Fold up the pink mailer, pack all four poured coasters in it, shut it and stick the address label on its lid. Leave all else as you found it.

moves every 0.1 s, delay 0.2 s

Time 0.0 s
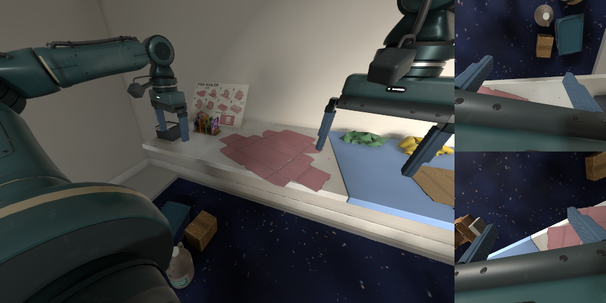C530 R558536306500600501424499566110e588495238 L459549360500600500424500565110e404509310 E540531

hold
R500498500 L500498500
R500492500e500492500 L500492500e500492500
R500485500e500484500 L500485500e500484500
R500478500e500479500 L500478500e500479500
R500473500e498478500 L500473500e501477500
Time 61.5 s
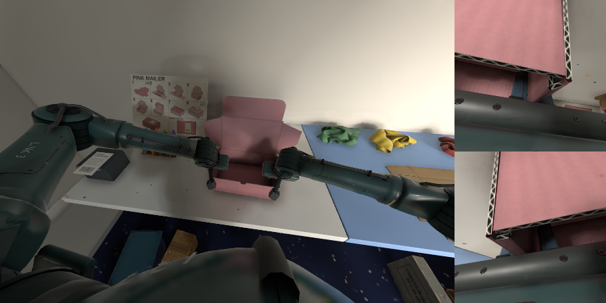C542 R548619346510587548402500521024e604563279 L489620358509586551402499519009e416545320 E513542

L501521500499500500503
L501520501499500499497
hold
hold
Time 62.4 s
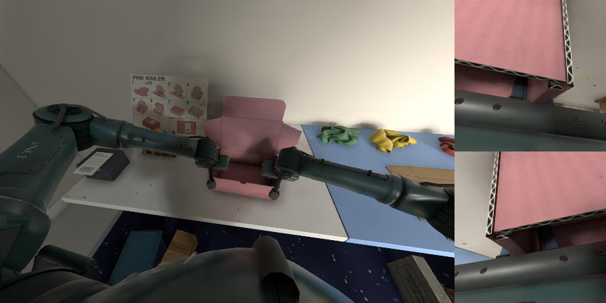C542 R548619346510587548402500521026e604563279 L489621358508587548402498519009e417545320 E513542

R502511501501500499540 L497520503503499506540
R502510501501500500540 L497519503502499505540
R502506501501500500540 L499513502502499501540
R502499500501500500537 L501503502502499498540
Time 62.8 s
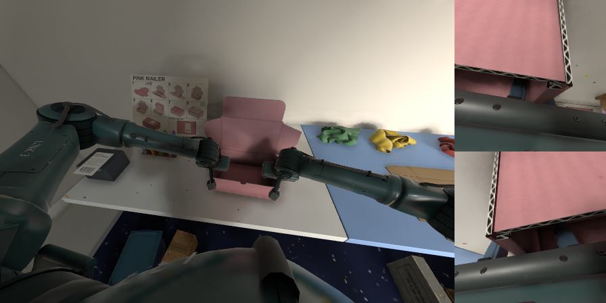C542 R548619346510587548402500521062e604563279 L488621358505587549402495520017e418544321 E513542

R502481498500500500500 L500486499501499497540
R501461495499499500500 L498466496500499499540e490482497
R502443490497496501500e504484501 L496447492498500500540e488470495
R507440487495491501500e517466494 L493441490495504502540e487467492
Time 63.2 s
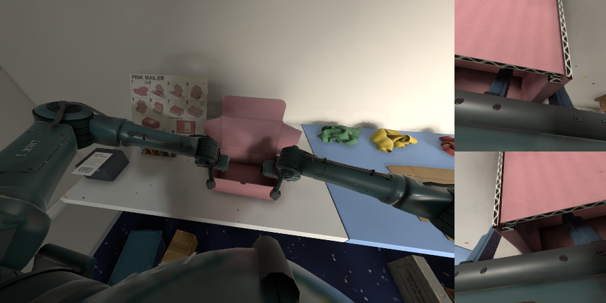C542 R548616344510588546402500521098e605562278 L488619356507588546402497520053e416543318 E513542

R519451486495476503500 L483450492489515510537
R530462486495462504500 L473462495484526518500
R535471486495456505500 L468473500482532522500
R534473488497455505500 L466479505482533522500
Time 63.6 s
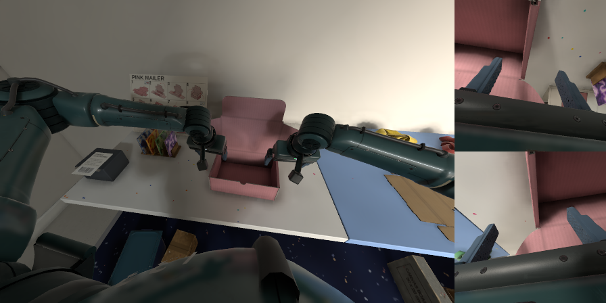C542 R552593339501591542400499504108e613550274 L484597353506592538404494529089e410531316 E513542

R529475498500456506500 L464488514483533522500
R525476510502457507500 L463495524484534522500
R517479525505460508500 L463502532485532520500
R508482537508464510500 L464508537487529518500
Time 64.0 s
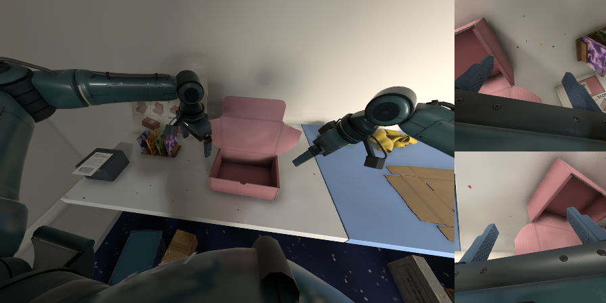C542 R566581335470591529418491443108e624546260 L470587355489598515433482572108e410525315 E513542

R503484541510468510500 L464511541488528517500e523504511
R502487538509473509500 L463514546488529518500e528506512
R502491528507480506500 L465514546489528517500e530508512
R501496515504490503500 L471512539491524514500
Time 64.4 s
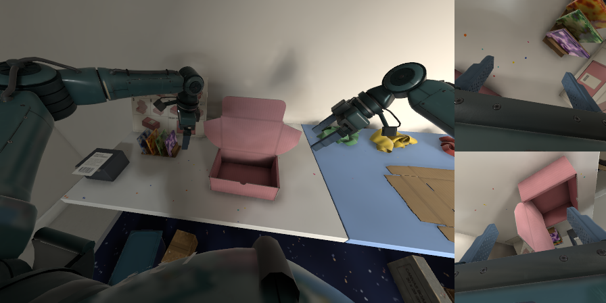C542 R571572348446583514461490408108e617546270 L454589370468595504476487596108e418526318 E513542

R500500504502497500500 L480508527494517510500
L491504513
hold
L500501501
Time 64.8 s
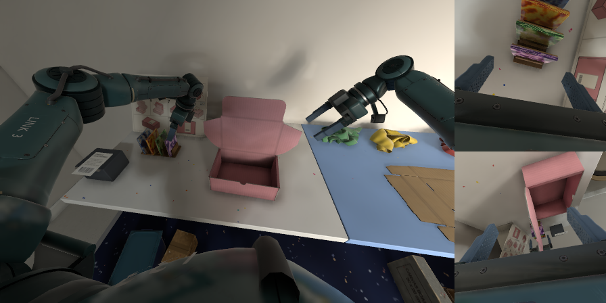C542 R571570355439578508480494402108e609545278 L442594386451587505512500599108e428529322 E513542

hold
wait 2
R500500500 L500500499
hold
hold
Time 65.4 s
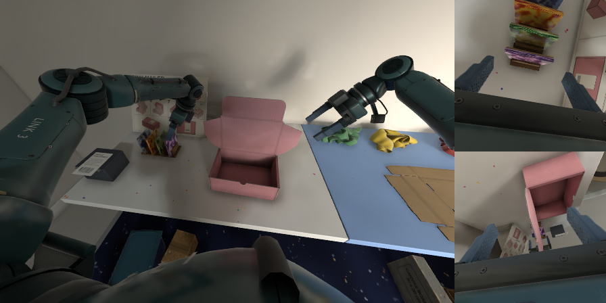C542 R571570355439579509479495402108e610545278 L441594387450586507513500599108e429530322 E513542

hold
L495509500
L490519501500500501500
R500500500 L485528501500500502500
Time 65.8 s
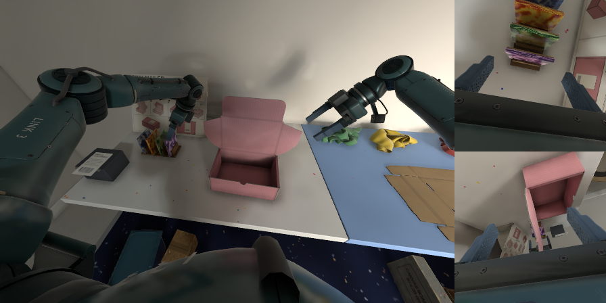C542 R571570355439579509479495402108e609545278 L441594387450586507513500599108e428530322 E513542

L483530501501501502500
L485527501
L488520502500500501500
L493511501
